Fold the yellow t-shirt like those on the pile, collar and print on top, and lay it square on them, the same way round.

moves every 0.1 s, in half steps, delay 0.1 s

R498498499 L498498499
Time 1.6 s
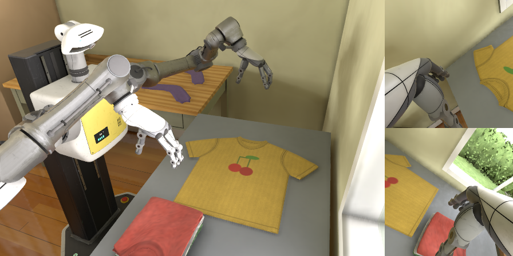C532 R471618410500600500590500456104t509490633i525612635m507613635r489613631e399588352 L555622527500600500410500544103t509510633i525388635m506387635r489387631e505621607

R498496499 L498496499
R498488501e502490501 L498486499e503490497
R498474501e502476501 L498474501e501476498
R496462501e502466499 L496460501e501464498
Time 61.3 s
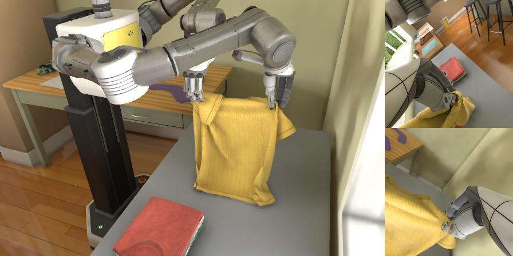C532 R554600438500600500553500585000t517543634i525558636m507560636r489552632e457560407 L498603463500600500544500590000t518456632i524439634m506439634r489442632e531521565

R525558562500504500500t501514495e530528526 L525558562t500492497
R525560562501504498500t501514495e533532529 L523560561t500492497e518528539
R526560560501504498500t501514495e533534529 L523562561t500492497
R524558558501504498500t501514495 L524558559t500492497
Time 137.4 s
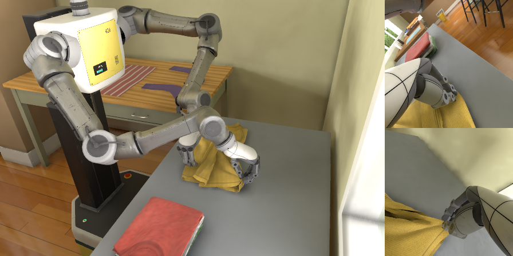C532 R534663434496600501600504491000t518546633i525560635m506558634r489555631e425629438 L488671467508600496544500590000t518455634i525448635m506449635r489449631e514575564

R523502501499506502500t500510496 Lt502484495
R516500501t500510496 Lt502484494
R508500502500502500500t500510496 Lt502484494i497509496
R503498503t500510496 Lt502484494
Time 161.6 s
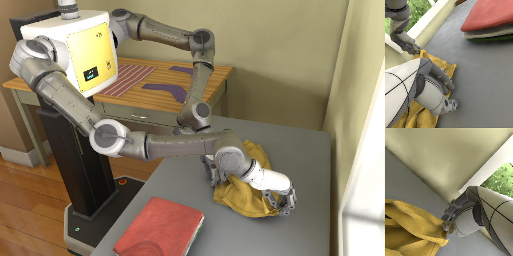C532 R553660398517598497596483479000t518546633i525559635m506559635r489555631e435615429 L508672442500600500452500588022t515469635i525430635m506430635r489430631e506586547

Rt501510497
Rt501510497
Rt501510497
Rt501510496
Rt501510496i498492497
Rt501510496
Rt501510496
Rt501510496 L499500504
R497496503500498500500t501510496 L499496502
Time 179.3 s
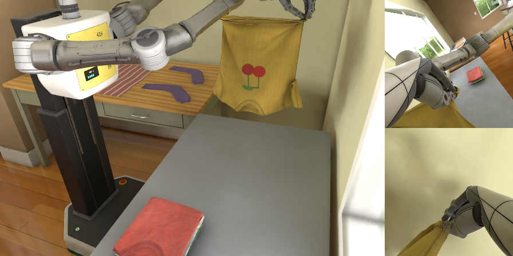C532 R589553500557582499582443498000t518546633i525559635m506558635r489554631e464565473 L524552532494594467518534592000t518452632i525439635m507441634r489444632e487530643

Rt501511496 Lt500492497
Rt501511496 Lt500492497
Rt501511496 Lt500492497
Rt501511496 Lt500492497
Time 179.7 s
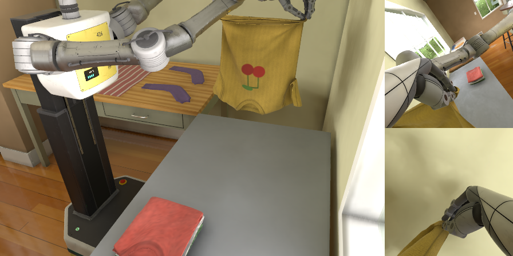C532 R589553499557582499582443498000t518546633i525559635m506558635r489554631e464565472 L523552532494594467518534592000t518452632i525439635m507441634r489444632e487530643

Rt501511496 L496498499t500492497
Rt501511496 Lt500492497
Rt501511496 Lt500492497
Rt501511496 Lt500492497
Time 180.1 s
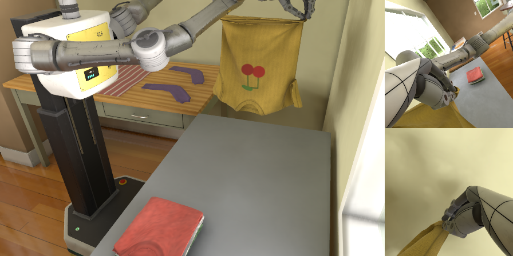C532 R589553499557582499582443498000t518546633i525559635m506558635r489554631e464565472 L523552532494594467518534592000t518452632i525439635m507441634r489444632e487530643

Rt501511496 Lt500492497
Rt501511496 Lt500492497
Rt501511496 Lt500492497
Rt501511496 Lt500492497
Rt501511496 Lt500492497
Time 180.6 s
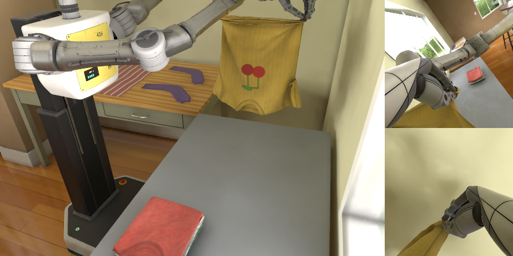C532 R589553499557582499582443498000t518546633i525559635m506558635r489554631e464565472 L523552532494594467518534592000t518452632i525439635m507441634r489444632e487530643

Rt501511496 Lt500492497
Rt501511496 Lt500492497
Rt501511496 Lt500492497
Rt501511496 Lt500492497
Rt501511496 Lt500492497
Rt501511496 Lt500492497
Rt501511496 Lt500492497
Rt501511496 Lt500492497
Rt501511496 Lt500492497
Rt501511496 Lt500492497
Rt501511496 Lt500492497
Rt501511496 Lt500492497
Rt501511496 Lt500492497
Rt501511496 Lt500492497
R496498499t501511496 L496498499t500492497
R498498499t501511496 L498498499t500492497
R502500501t501511496 L504502499t500492497
R511504499501500498500t501511496 L511504499t500492497
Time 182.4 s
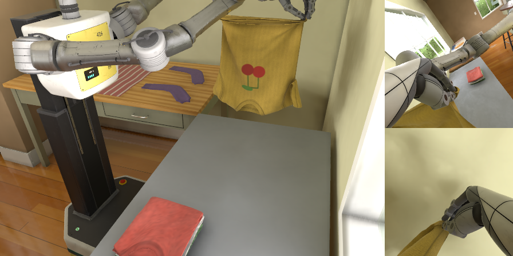C532 R589553499557582499582443498000t518546633i525559635m506558635r489554631e464565472 L523552532494594467518534592000t518452632i525439635m507441634r489444632e487530643

R521510498t501511496 L521508498t500492497
R528514498501500496500t501511496 L530514497t500492497
R530520499499500496500t501511496e499474552 L535520496t500492497
R530526497499500496500t501511496e496466561 L531524495t500492497
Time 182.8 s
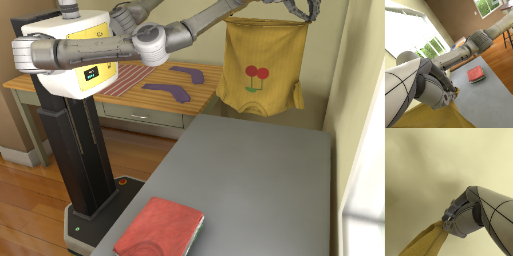C532 R594555499558581499581442498000t518546633i525559635m506558635r489554631e465562478 L528554532494594467518534592000t518452632i525439635m507441634r489444632e489531641

R519526493t501511496e496476549 L521528494t500492497
R503526490t501511496e498502512 L508532494t500492497
R489534486t501511496e504526468 L495536490t500492497
R481542482t501511496 L486540483501498498500t500492497
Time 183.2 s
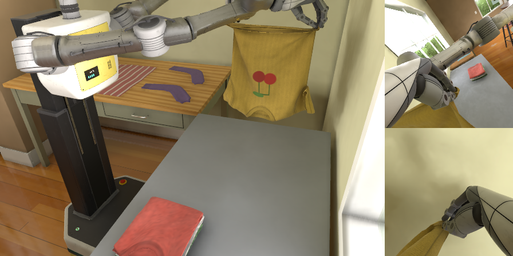C532 R600561499560580499580440499000t518546633i525559635m506558635r489554631e464559484 L534560531494594466518534592000t518452632i525439635m507441634r489444632e492533639

R476546474501502502500t501511496 L484542476501496498500t500492497
R475546474501502504500t501511496 L481544473502496501500t500492497
R475542474501502504500t501511496 L478542475502496501500t500492497e507502490
R474542475501502504500t501511496 L476540476502496499500t500492497
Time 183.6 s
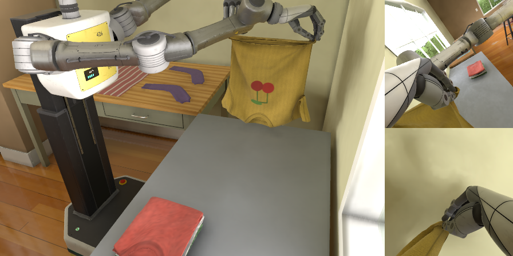C532 R597569495559581498581441498000t518546633i525559635m506558635r489554631e464568471 L532568527495594467517534593000t518452632i525439635m507441634r489444632e493535639

R473540473501502504500t501511496 L473538473502496499500t500492497
R471538472500500506500t501511496 L469538472502496499500t500492497
R467538471500500506500t501511496 L465538471502498499500t500492497
R465538471500502506500t501511496e486528456 L463536472502498499500t500492497
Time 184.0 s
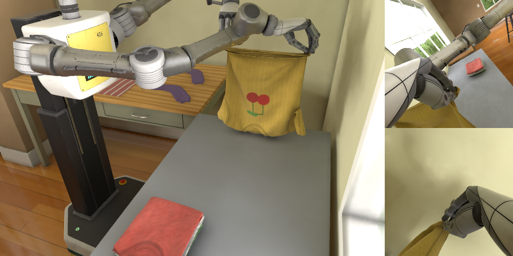C532 R592579489556583497583444496000t518546633i525559635m506558635r489554631e462576461 L526578522496595469514532594000t518452632i525439635m507440634r489444632e494535638

R461536471500502506500t501510496 L459536471504496499500t500492497
R457534470500500508500t501510496 L457536470504496499500t500492497
R453534469502500509500t501511496 L451536468504496499500t500492497e509484476
R449534468502502509500t501511496e478540462 L449536468504496499500t500492497e509478471
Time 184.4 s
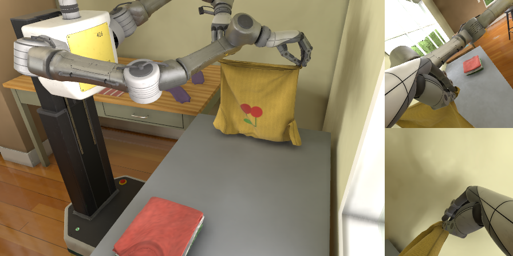C532 R584587484552585497585448496000t518546633i525559635m506558635r489554631e458583450 L519586516497596471512529595000t518452632i525439635m507440634r489444632e495534635

R447534467500502508500t501511496 L447534467504496499500t500492497
R447534467500502508500t501511496 L445534467504496499500t500492497
R449528470500500508500t501510496 L447530469504496499500t500492497
R452524473502500509500t501510496 L450526470504498499500t500492497
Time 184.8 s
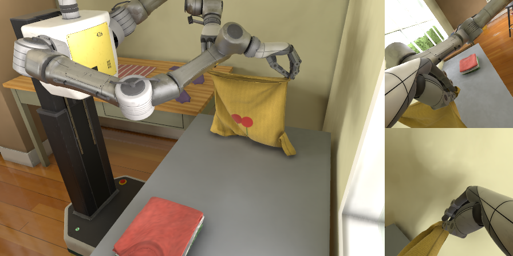C532 R574595477547588497588453494000t518546633i525559635m506558635r489554631e453591441 L509594510498597475509525596000t518452632i525439635m507440634r489444632e496528629

R461518478t501511496 L459520477502498499500t500492497
R472514483500500506500t501511496 L469514484502498499500t500492497e511498476
R482508490t501511496 L478510491t500492497e509502484
R489502495t501511496 L487504494t500492497
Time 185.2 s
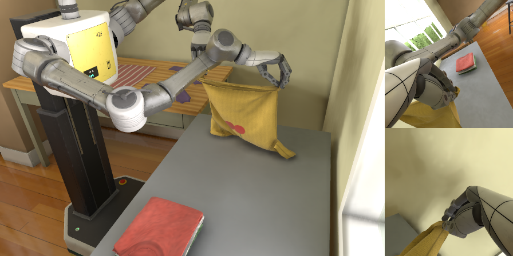C532 R566600473543590497590457494000t518546633i525559635m506558635r489554631e448595434 L501599505499597477508523597000t518452632i525439635m507440634r489444632e497525624

R492500498t501510496 L491502495t500492497
Rt501510496 Lt500492497
Rt501511496 Lt500492497
Rt501511496 Lt500492497
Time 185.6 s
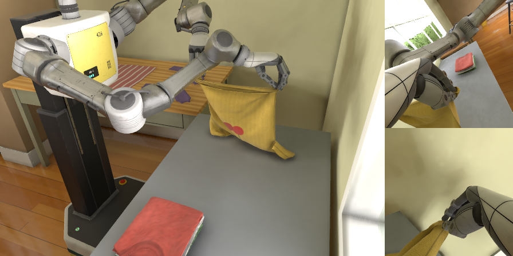C532 R565600472542591497590458494000t518546633i525559635m506558635r489554631e447596433 L499600505499597478507523597000t518452632i525439635m507440634r489444632e498526623

Rt501511496 Lt500492497
Rt501511496 Lt500492497
Rt501511496 Lt500492497
R498498499t501511496 Lt500492497
Rt501510496 Lt500492497
Rt501510496 Lt500492497
Rt501511496 Lt500492497
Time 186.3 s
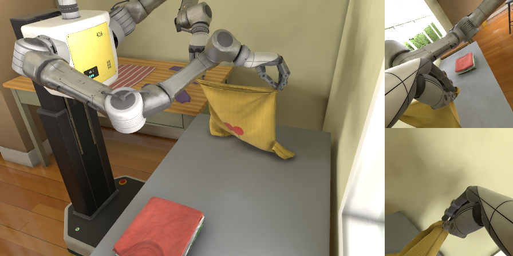C532 R565600472542591497590458494000t518546633i525559635m506558635r489554631e448595433 L499600505499597477507523597000t518452632i525439635m507440634r489444632e498526623

Rt501511496 Lt500492497
Rt501511496 Lt500492497
Rt501511496 L494500498t500492497
R493500496t501511496 L493502496t500492497
R488506490499502502500t501511496 L488508490502498501500t500492497
R482514484t501510496 L482514484t500492497
R476522476501502502500t501510496 L474524475504498499500t500492497
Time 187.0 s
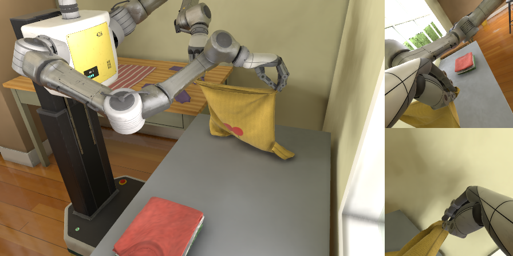C532 R564601471542591496591458493000t518546633i525559635m506558635r489554631e447596433 L498601504499598478507522597000t518452632i525439635m507440634r489444632e499527622

R471528470501500504500t501511496 L468530469504496499500t500492497
R467534465501502504500t501511496 L464534462504494499500t500492497
R464538462501502504500t501511496e470520468 L462538459504494499500t500492497
R462540459500502506500t501511496 L463542457504494499500t500492497
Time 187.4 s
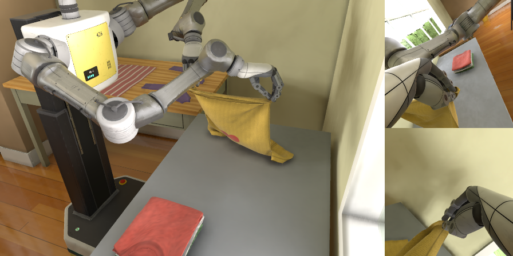C532 R558608465539592497592461492000t518546633i525559635m506558635r489554631e442600428 L492607497500598482504518598000t518452632i525439635m507440634r489444632e505536617

R465540456500502506500t501511496 L463544457504492499500t500492497
R467542457500502506500t501510496 L465544456504492501500t500492497
R470542455502502507500t501510496 L468542455504492501500t500492497
R472542454502504509500t501511496 L470544453504490499500t500492497e521546425
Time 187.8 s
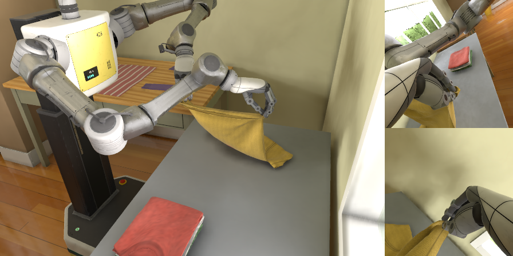C532 R551617456535593496593464491000t518546633i525559635m506558635r489554631e435605421 L485617489500599485498515599000t518452632i525439635m507440634r489444632e512548604

R475544453500504508500t501511496 L470544453504490499500t500492497
R474544455500504506500t501511496 L472546454504490499500t500492497
R474546455502504507500t501510496 L472546454504490501500t500492497
R475544453502504509500t501510496 L472546454504488501500t500492497
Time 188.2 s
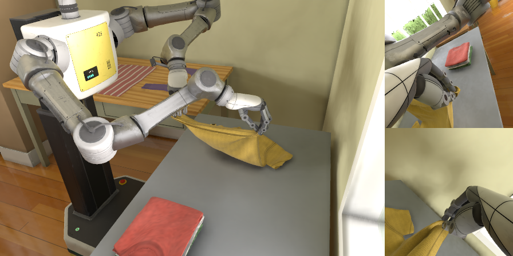C532 R545627447530595496594469488000t518546633i525559635m506558635r489554631e428609417 L480626479501599489491511599000t518452632i525438635m507440634r489444632e515557589

R475546453500504508500t501511496 L472546454504488499500t500492497
R475546453500504508500t501511496 L473548452504488499500t500492497
R477548453502504509500t501511496e478506483 L473548452504486501500t500492497e491546426
R477546453502506509500t501510496e479504485 L475548453504486501500t500492497e488544428
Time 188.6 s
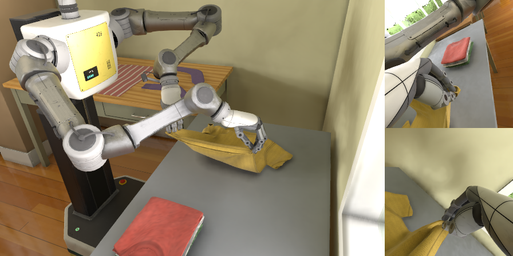C532 R540637437524597496596475485000t518546633i525559635m506558635r489554631e422612413 L474636469501600493482508598000t518452632i525438635m507440634r489444632e515568574

R477546453502506509500t501510496 L474548455504486501500t500492497e485548433
R479544458502504509500t501510496 L477544458502486499500t500492497e483544438
R482540463500504508500t501511496 L479540465502488499500t500492497
R485530473500504506500t501511496 L483530472500490500500t500492497
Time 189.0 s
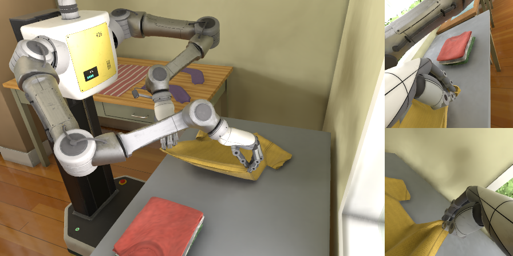C532 R536646428519598497596481482000t518546633i525559635m506558635r489554631e417613410 L470646461501600496473505596000t518452632i525439635m507440634r489444632e512577560

R489520480t501511496 L489522480500492500500t500492497
R493510489499502502500t501511496 L493510489t500492497
Rt501510496 L497504497t500492497
R498500501t501510496 L498500501t500492497
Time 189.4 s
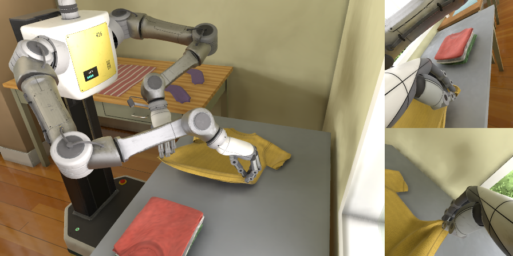C532 R533651423516599497597484479000t518546633i525559635m506558635r489554631e415614409 L467651456502600497468504595000t518452632i525439635m507440634r489444632e509582553

Rt501511496 Lt500492497
Rt501511496 Lt500492497
Rt501511496 Lt500492497
Rt501510496 Lt500492497
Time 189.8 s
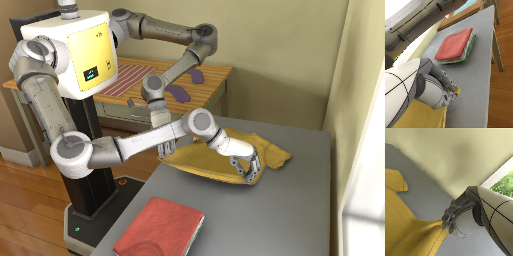C532 R533651423515599497597484479000t518546633i525559635m506558635r489554631e415614409 L467651456502600496468504595000t518452632i525439635m507440634r489444632e509582553

Rt501510496 Lt500492497
R501496504t501511496 L501498504t500492497
R500496506t501511496 L502498507t500492497
Rt501511496 Lt500492497
R499498504t501511496 Lt500492497
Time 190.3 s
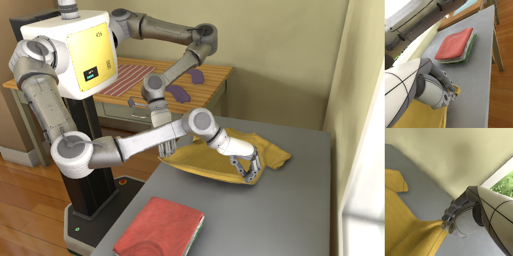C532 R534651424515599497597484479000t518546633i525559635m506558635r489554631e415614409 L468651456502600496468504595000t518452632i525439635m507440634r489444632e509582553

Rt501510496 Lt500492497
Rt501510496 Lt500492497
Rt501511496 Lt500492497
Rt501511496 Lt500492497
R498500501t501511496 L498500501500498500500t500492497
R496502499499502502500t501511496 L496502499t500492497
R495508490501504504500t501510496 L492510491502496501500t500492497
R493516483503506505500t501510496 L491518483504494501500t500492497
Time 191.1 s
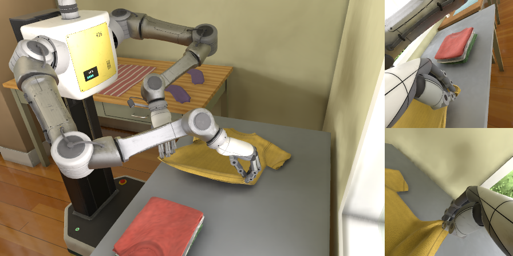C532 R533652423515599496597485479000t518546633i525559635m506558635r489554631e415614409 L467651456502600497467504594000t518452632i525439635m507440634r489444632e509583553

R489524476502508507500t501511496 L487526475504492501500t500492497
R487528473502508509500t501511496 L483528474502492501500t500492497
R487530473501510511500t501511496 L483530474502490501500t500492497e479524465
R487530473501510511500t501510496 L485530474502490501500t500492497e479524466
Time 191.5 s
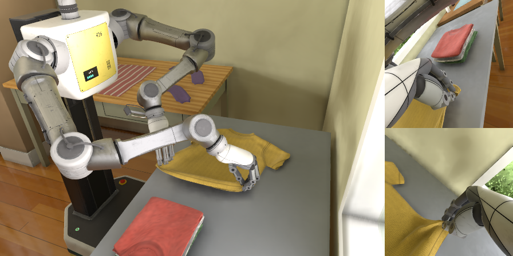C532 R531656419510599498596490474000t518546633i525559635m506558635r489554631e414615409 L465656451501600499463501593000t518452632i525439635m507440634r489444632e506587547

R489530474503512509500t501510496 L487530475500488500500t500492497e477526466
R489530474503512511500t501510496 L486532477500488500500t500492497
R489530476503512511500t501511496 L484532476498488499500t500492497
R490528476503512511500t501511496 L486530477498488499500t500492497
